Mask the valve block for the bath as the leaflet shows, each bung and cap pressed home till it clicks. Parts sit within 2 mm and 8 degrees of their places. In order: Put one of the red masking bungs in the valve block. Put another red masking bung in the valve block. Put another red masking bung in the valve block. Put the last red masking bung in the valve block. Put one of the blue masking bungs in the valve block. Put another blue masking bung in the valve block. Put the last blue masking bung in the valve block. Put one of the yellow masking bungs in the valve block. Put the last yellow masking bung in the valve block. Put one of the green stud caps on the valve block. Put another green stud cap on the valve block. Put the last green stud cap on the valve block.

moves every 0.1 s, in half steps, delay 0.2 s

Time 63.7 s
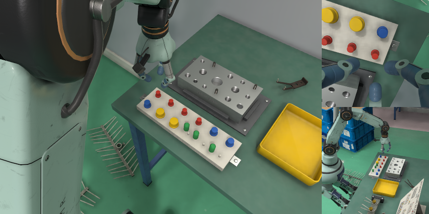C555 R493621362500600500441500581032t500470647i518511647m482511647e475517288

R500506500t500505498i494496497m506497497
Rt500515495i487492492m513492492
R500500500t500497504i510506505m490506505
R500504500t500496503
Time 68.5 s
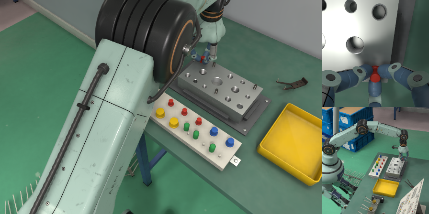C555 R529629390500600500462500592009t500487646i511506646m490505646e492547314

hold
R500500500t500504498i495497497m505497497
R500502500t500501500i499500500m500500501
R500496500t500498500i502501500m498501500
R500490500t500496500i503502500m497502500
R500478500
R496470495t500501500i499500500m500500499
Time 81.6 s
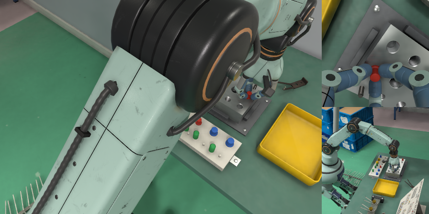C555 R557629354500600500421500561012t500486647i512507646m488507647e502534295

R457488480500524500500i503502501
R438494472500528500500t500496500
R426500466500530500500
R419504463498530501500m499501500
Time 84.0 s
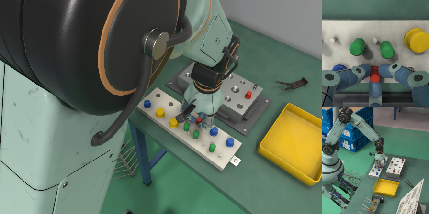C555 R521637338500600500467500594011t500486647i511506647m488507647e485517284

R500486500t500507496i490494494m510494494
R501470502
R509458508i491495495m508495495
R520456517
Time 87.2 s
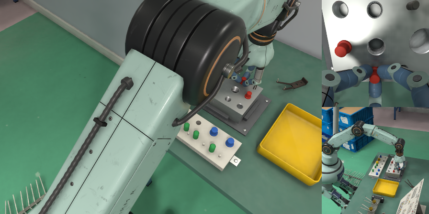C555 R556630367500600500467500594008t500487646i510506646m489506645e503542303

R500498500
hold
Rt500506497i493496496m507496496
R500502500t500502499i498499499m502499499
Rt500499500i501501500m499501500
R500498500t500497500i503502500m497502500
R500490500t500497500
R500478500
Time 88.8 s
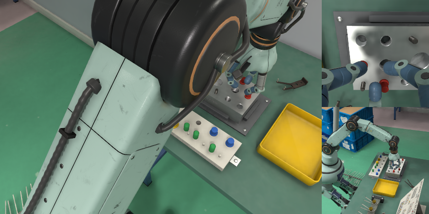C555 R551623354500600501467500594026t500479646i518510647m482510647e498529293

R472504416
R473508418
R476512425
R481518442
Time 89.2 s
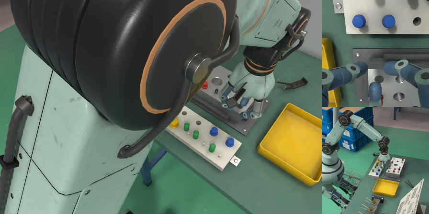C555 R544624333500600501467499594026t500479646i518510647m482510647e489517279

R485520461
R491514479
hold
hold
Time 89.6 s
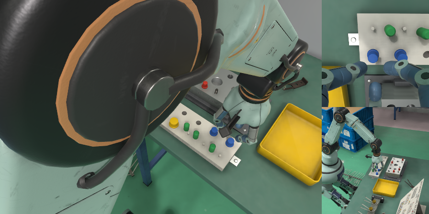C555 R540627322500600501467500594026t500479646i518510647m482510647e487515275

hold
R502522499
R502542499
R502542499
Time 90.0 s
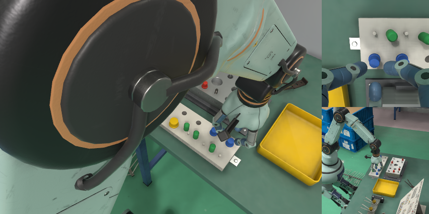C555 R540628322500600500467500594026t500479646i518510647m482510647e487514275

R500532500t500505500i495497500m505497500
R499520498
R500510500i495497500m505497500
Rt500505500i495497499m505497499
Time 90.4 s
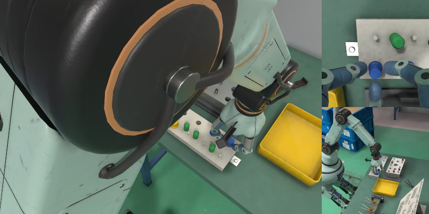C555 R540636321500600500467500594025t500480646i518510647m482510647e490517278

Ri495497500m505497500
Rt500501500i498499499m502499499
Rt500503498i494497497m506497497
R500498500t500507496i490494494m510494494
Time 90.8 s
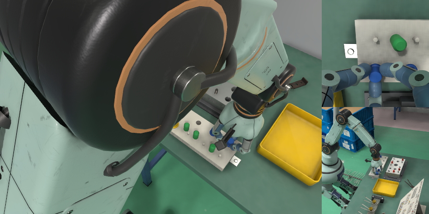C555 R540637321500600500467500594014t500485647i513507648m487507648e491517279

R500486500t500508496i489494494m511494494
R500470503
R501456514500496500500
R502450529500490500500
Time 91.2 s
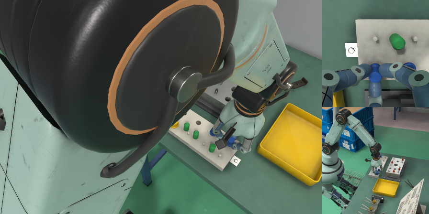C555 R540635321500600500467500594012t500485646i512507647m488507647e490517278

R505454559500490500500
R506464584500490500500
R507478595500490500500
R507490592500490500500
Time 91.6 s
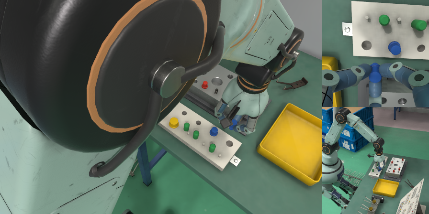C555 R541625331500600500462500592012t500485646i512507647m488507647e488516278

R506498578501490502500
R505502559501490502500
R503502533
R498500511502498499500
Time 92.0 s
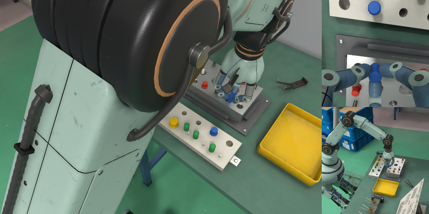C555 R543623349500600499454500589012t500485646i512507647m488507647e492523288

hold
hold
hold
hold
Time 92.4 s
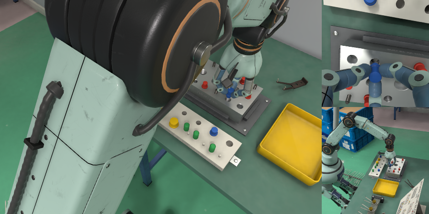C555 R543623352500600500453500588012t500485646i512507647m488507647e493525290

R503510500t500509496i487493493m512493493
R503520500t500510495i487493492m513493492
R501522502
R500516500
R500516500
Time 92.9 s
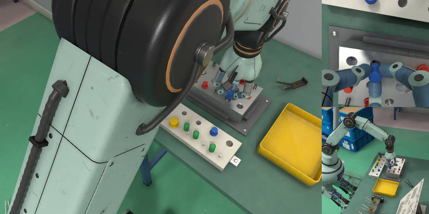C555 R543626352500600500453500588012t500486646i512507646m488506646e494526291

R500518500
R500524500
R500526500
R500526500
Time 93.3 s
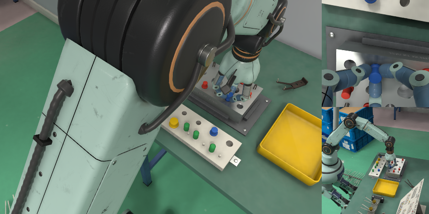C555 R543628352500600500453500588012t500486646i512507646m488507646e494526292

R500520500
R500504500
R500496500
R500494500
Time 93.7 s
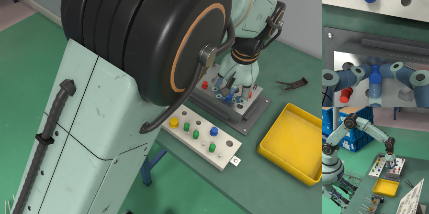C555 R543630352500600500453500588012t500486646i512507645m489507645e495527292

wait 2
R500500500t500505498i493496497m507496497
Rt500500499i499500500m501500500
R500496500t500498500i502501500m498501500
R500490500t500497500i503501500m498501500
R500478500i502501499m498501499
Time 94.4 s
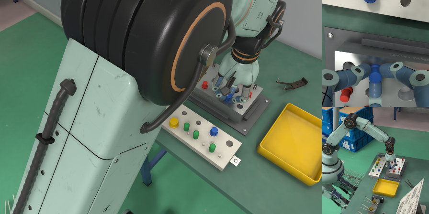C555 R543629352500600500453500588013t500485646i513507646m488507646e494527292

R499470496t500500499i500500499m500500499
R490474480500506500500t500497500i503502500m496502500
R479486463500514500500
R472496446500518500500i503502501m496502501
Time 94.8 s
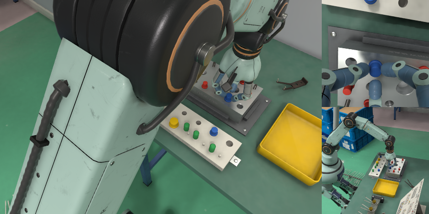C555 R543625352500600500453500588018t500482646i515508646m486508646e493525291

R467504437500518500500t500498501
R466510435498516501500m499501501
R467512440498516501500
R475516451500518500500
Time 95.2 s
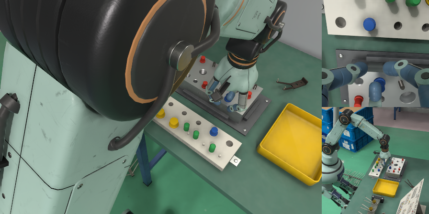C555 R537624341500600501464500593025t500479646i518510646m482510646e488518283

R483518465500516500500
R491512482498510501500
hold
hold
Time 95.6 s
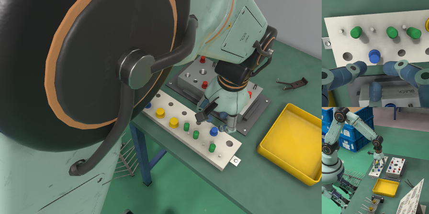C555 R531627330500600501476499597026t500478647i518510646m482511647e484514277

hold
R498522501
R497542500
R500544500
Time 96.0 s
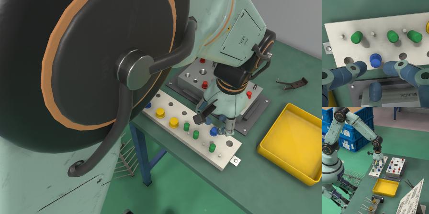C555 R531628329500600500477500597026t500478647i518510646m482511647e484514277

R500532500t500506500i496498500m505497500
R500520500
R500510500t500506500i496498500m505497500
R500504500t500506500i496498500m505497500
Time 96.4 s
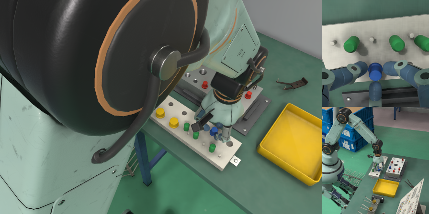C555 R531636329500600500477500597022t500481647i517510647m483510647e487517280

Rt500506499i496498500m505497499
Rt500501499i498499500m501499499
Rt500504498i496497498m506497497
R500498500t500507496i492495495m510494494
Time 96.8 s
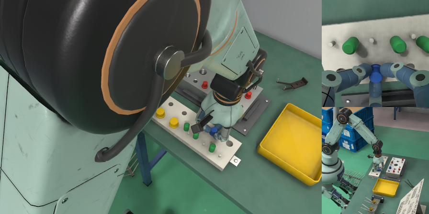C555 R531637329500600500477500597014t500486648i513508647m487508648e487517281

R500486500t500508496i491495495
R501470502t500507497i493496496m508495496
R503456508500498500500
R507446520500496500500
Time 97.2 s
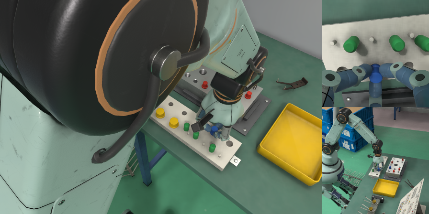C555 R531635329500600500477500597012t500486647i513507646m488507647e487517280

R517444545500496500500t500506497
R525448566500496500500
R532462581500494500500t500507497i492496496m509494495
R534476587i491495495
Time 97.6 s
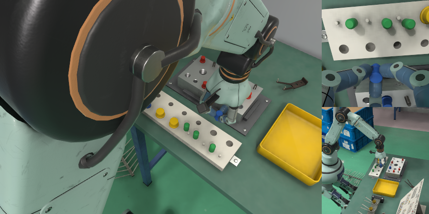C555 R533623336500600500475500597013t500486647i513507646m488507647e485515279

R533488590500496500500t500508496i490494495m511493494
R535496589500496500500
R534504587502494499500
R532512581502494499500
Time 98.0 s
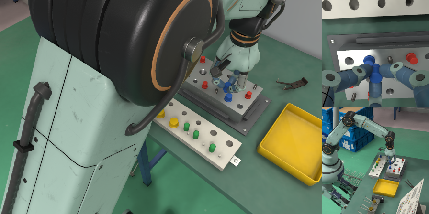C555 R541618355500600499471501596012t500486647i512507646m488507647e491523289

R526520563
R517524545503496500500
R508516524
Rt500506497i494496496m507495496
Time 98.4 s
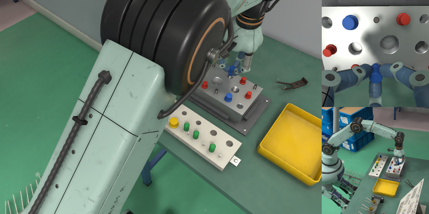C555 R547621371500600499468501595012t500487646i512507646m488507647e498537302

hold
hold
R502512499t500507497i492496496m509495495
R504522499t500508497i491495496m510494495
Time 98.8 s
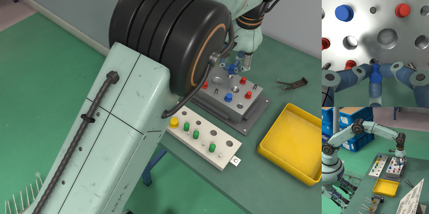C555 R548623373500600500467500594013t500486646i513507646m488507647e499540304

R504522499
R500516500
R498516501
R500520500t500508496i490494495m510493494
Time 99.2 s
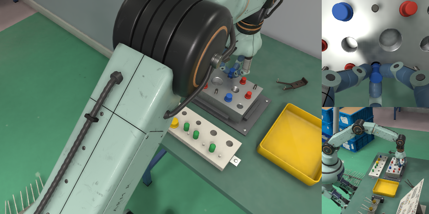C555 R548627373500600500467500594012t500487647i513507646m488507647e500541305

R500526500t500509495i489494494m512492493
R498528501t500510495i488493493m513492493
R498526501t500511495m514492493
Ri488493494m514492492
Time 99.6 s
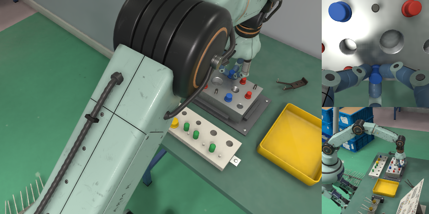C555 R548629373500600501467499594012t500486646i512507645m488506646e500542305

R500506500
R500498500
R500498500
R500498500
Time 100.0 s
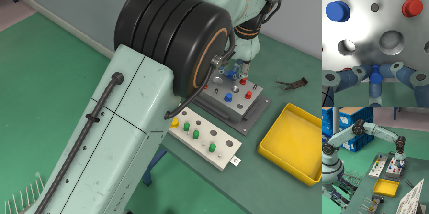C555 R548629373500600501467499594012t500487646i513507646m488506646e500542305

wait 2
R500502500t500506498i493496497m507496497
Rt500501500i499500500m501500500
R500498500t500498500i502501500m498501500
R500492500t500496500i504502500m497502500
R500478500t500496499
R496468498t500500499i499500500m501500500
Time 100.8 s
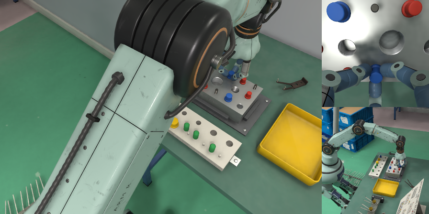C555 R548629373500600500467499594015t500485647i514508646m487507647e500542305

R473476491t500496500i502501500m496502500
R448488484
R425494477
R411496472
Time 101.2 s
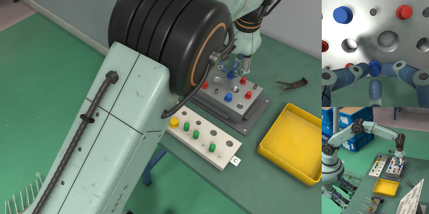C555 R544624372500600501467499594021t500481646i516509646m484509647e496536302

R406498469
R406502469498500501500
R404504470
R404504470
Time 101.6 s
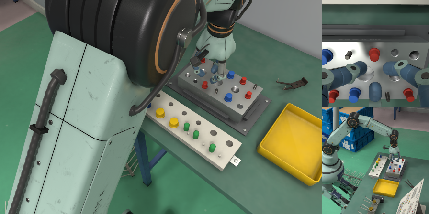C555 R528623367500600501467499594026t500479647i518510646m482510647e488527296

R404504470
R407506470
R411508472
R415510474
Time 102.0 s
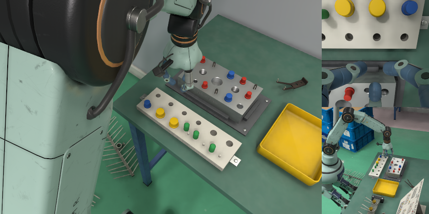C555 R504625359500600501467500594026t500479647i518510646m481510647e478517288

R430510478
R448512481
R473508491
hold
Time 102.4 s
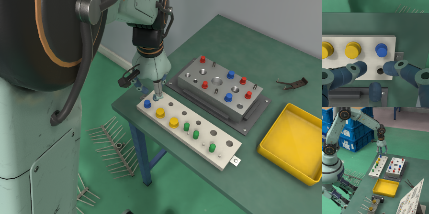C555 R489626354500600501467500594026t500479647i518510646m481510647e474514284

R500500500
hold
R500504500
R501522502
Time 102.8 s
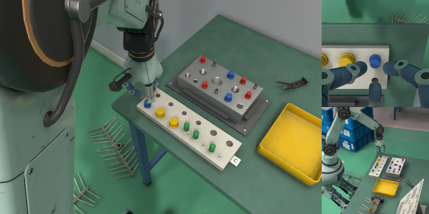C555 R485628353500600500467500594026t500479647i518510646m481510647e473514284

R501540502
R501542502
R501532502t500506500i496498501m505498500
R500520500
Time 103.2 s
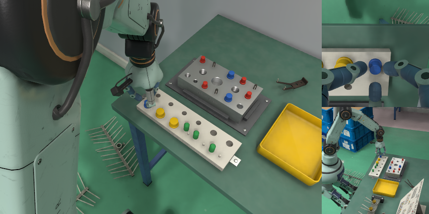C555 R485633353500600500467500594026t500479647i518510646m481510647e473515286

R500510500t500506500i496498500m505498500
R499504498t500506500i495497500m505497500
Rt500506500i495497500m505497500
Rt500502499i498499499m502499499
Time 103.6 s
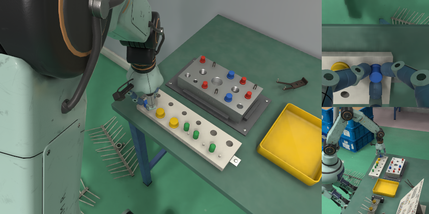C555 R485637353500600500467500594016t500485647i514508647m486509647e474517289

Rt500504497i494497496m506496496
R498500501t500507495i490494493m510494493
R500486500t500507496m509494494
R501470502t500505497i493496496m507496496
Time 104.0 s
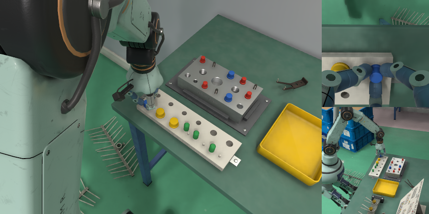C555 R485637353500600500467500594013t500486647i513508647m487508647e474517289

R510458507
R522454516i494497497
R544456532
R562464546
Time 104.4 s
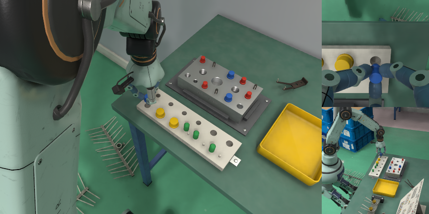C555 R487630354500600501467499594013t500486646i513507646m487507646e474515286

R571476551
R573486553t500507497i492495496m508495496
R571494551i491495495m510495495
R569498548t500508497i490494495
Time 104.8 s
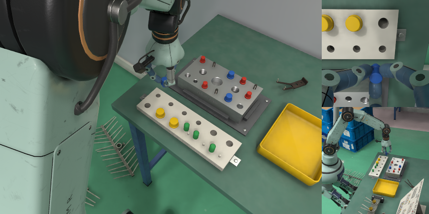C555 R500623364499600500467500594013t500486646i513507646m487507646e477518290

R557500539m510494495
R543502530t500507497i491495496m509495496
R523500517t500506497i492496496m508495496
R508500507t500505498i493496497m507496497
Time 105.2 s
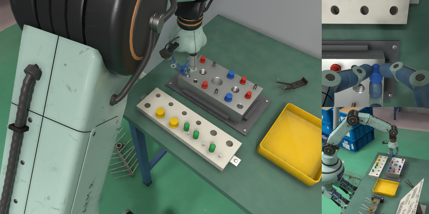C555 R515623374499600500467500594012t500487646i513507646m487508646e484528300

hold
hold
R500510500t500507497i491495495m509495495
R502522499m509494495
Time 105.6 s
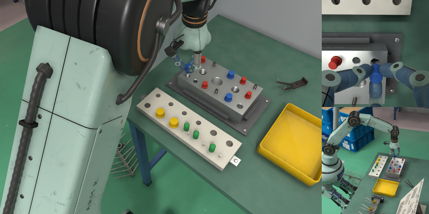C555 R516623375500600500467500594013t500487647i513507647m487508646e485528301

R502522499i490495495
R500518500
R500516500
R500518500t500508496m510495495
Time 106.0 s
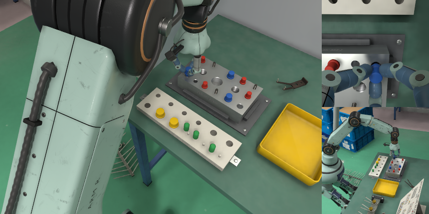C555 R516626375500600500467500594013t500487647i513507646m487507646e485529301

R500524500t500509496i489494494m511494494
R500528500t500510495i488493493m513493493
R500526500i487493493
Rt500510495
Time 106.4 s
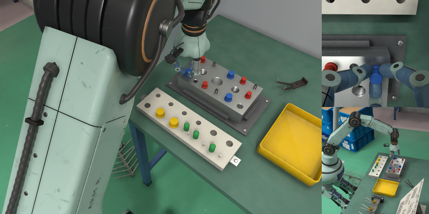C555 R516629375500600501467499594012t500487646i513507646m488507646e485530302

R500506500i487492493
R500496500
R500496500
Rt500509496i488494494m511493494
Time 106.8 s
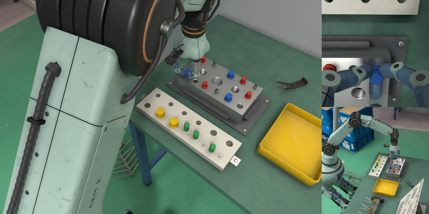C555 R516630375500600500467500594012t500487646i513507646m488507646e486530302

Rt500508496i490495495m510494495
hold
Rt500506497i492495496m508495496
R500500500t500502499i497498499m503498499
R500502500t500499500i501500500m499500500
R500498500t500497500i503502500m497502500
R500490500t500497500
R500478500
R498470497t500494500i504503500m496503500
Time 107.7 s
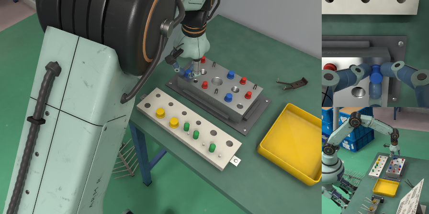C555 R516629375500600500467500594017t500484646i515508646m485508646e486530302

R487474482500504500500t500493500i505503500m495503500
R474486462500510500500m495503500
R462496446500512500500
R454500437500510500500
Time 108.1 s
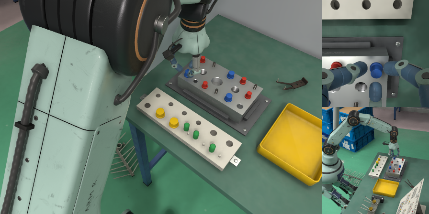C555 R514624372500600500469500595028t500478647i519511646m481511646e484527300

R452502433498510501500t500499500
R452506433498510501500
R454510437498512501500
R457510440500512500500
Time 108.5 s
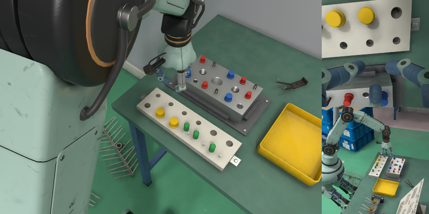C555 R504624359500600501477499597032t500476647i521512646m479512646e479518289

R465514451500510500500
R475514464498510501500
R487510482
hold
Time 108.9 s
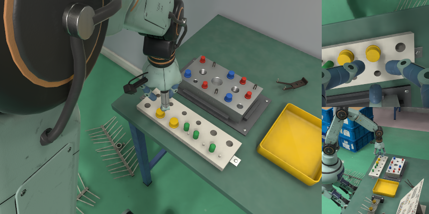C555 R496627346500600501486499599032t500476647i521512646m479512646e475513280

hold
R500500500
R500504500
R500520500
